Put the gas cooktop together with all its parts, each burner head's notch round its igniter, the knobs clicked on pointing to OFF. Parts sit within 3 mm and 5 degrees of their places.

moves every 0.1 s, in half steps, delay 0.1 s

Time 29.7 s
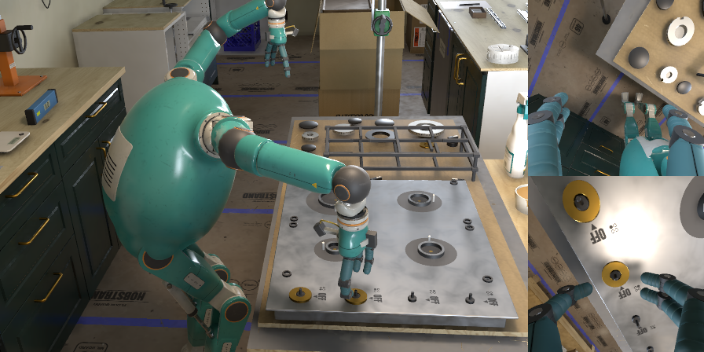C527 R539690503507600506545492589084t500450643i512551644m488551644e481635552 L508659773500600500540500408126t500575645i512426647m488426647e451634809

Rt500475502
hold
Rt500494499
hold
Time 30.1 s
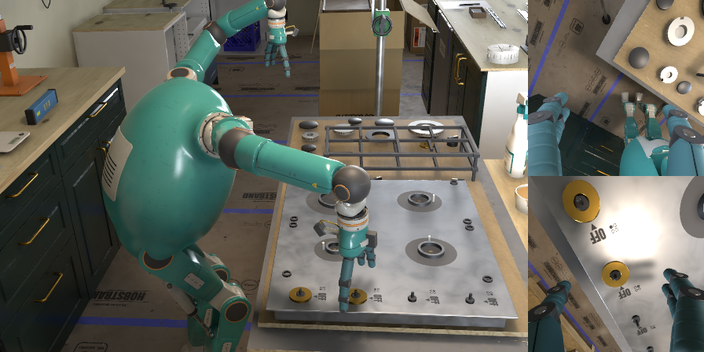C527 R539690503507600506545492589126t500426645i512574647m488574647e481635552 L508659773500600500540500408126t500575645i512426647m488426647e451634809

R501498503t500505500i500496500m500496500
R511494518t500512500i500488500m500488500
R526490539t500512500i500489500
R545490565t500510499i500489499m500490499
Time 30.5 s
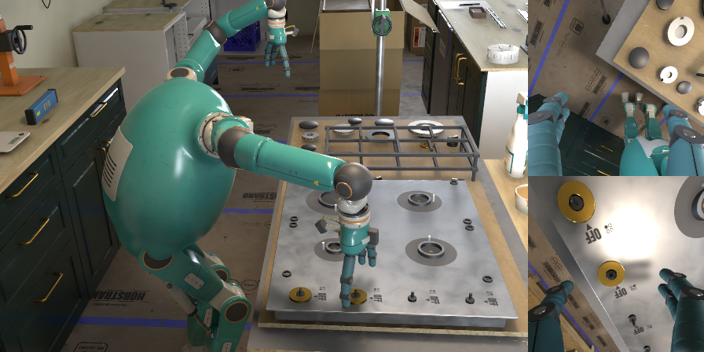C527 R542689508506600506545492589111t500436646i512563647m488563647e481633552 L508659773500600500540500408126t500575645i512426647m488426647e451634809

R558492584499500502500t500507500i500489500m500490500
R561494597t500505500i500490500m500490500
R561496601t500505500i500495500m500495500
R557494604t500506500i500497500m500496500
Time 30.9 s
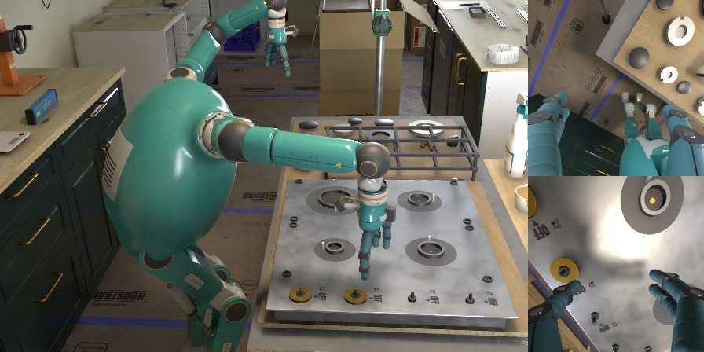C527 R555688528505600505545493589092t500443646i512552647m488553647e482631553 L508659773500600500540500408126t500575645i512426647m488426647e451634809

R552494606500500500500t500498500i500498500
R548494606t500504501i500492500m500492500
R544494609t500503500i500499500m500499500
R539494611501500503500t500507500i500496500m500496500
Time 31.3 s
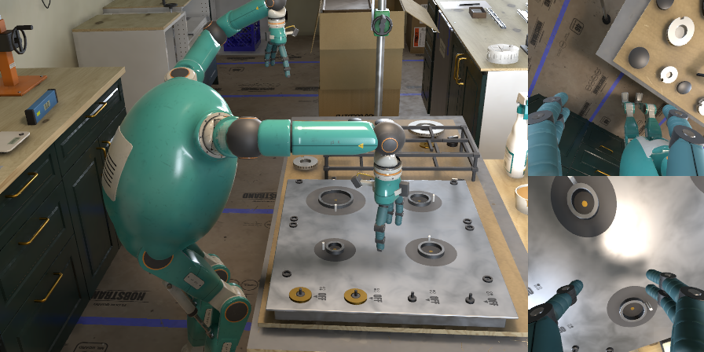C527 R565686551505600504545494589084t500447646i512548647m488548647e488629555 L508659773500600500540500408126t500575645i512426647m488426647e451634809

R531494614t500501499i500503500m500503500
R525494613500500500500m500502500
R519494615
R514496617499502502500
